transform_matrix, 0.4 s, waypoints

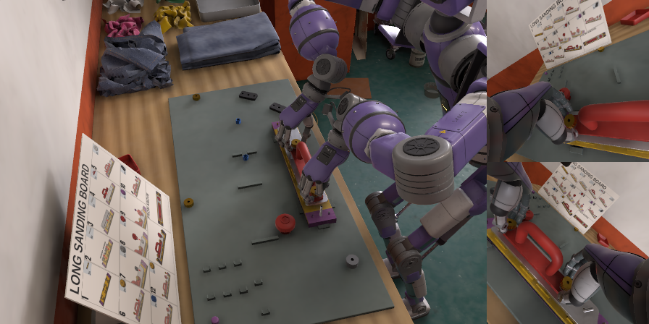R 428 -50 67, 0 -1 -100, 97 24 0, 33, tips 15 22 124, 24 70 125, 6 71 126, -10 40 64. L 430 133 68, 0 -1 -100, -86 -50 1, 34, tips 15 -23 124, 24 -72 126, 6 -72 125, -10 -40 65. Base. Camera 695 855 915, -9 -71 -70, -98 19 -7
right matrix: -0.243 0.970 -0.001 0.428 0.970 0.243 -0.006 -0.050 -0.005 -0.003 -1.000 0.067; gripper: 0.033; thumb: 0.015 0.022 0.124; index: 0.024 0.070 0.125; middle: 0.006 0.071 0.126; ring: -0.010 0.040 0.064
left matrix: 0.503 -0.864 0.001 0.430 -0.864 -0.503 -0.012 0.133 0.011 0.005 -1.000 0.068; gripper: 0.034; thumb: 0.015 -0.023 0.124; index: 0.024 -0.072 0.126; middle: 0.006 -0.072 0.125; ring: -0.010 -0.040 0.065
base: 0.000 0.000 0.000

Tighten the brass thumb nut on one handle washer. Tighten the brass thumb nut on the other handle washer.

right matrix: -0.636 0.771 0.004 0.429 0.771 0.636 0.005 -0.051 0.001 0.006 -1.000 0.068; thumb: 0.015 0.023 0.124; index: 0.024 0.071 0.125; middle: 0.006 0.072 0.126; ring: -0.010 0.040 0.065
left matrix: 0.825 -0.565 -0.002 0.429 -0.565 -0.825 -0.004 0.132 0.001 0.005 -1.000 0.068; thumb: 0.015 -0.022 0.124; index: 0.024 -0.071 0.126; ring: -0.010 -0.040 0.066
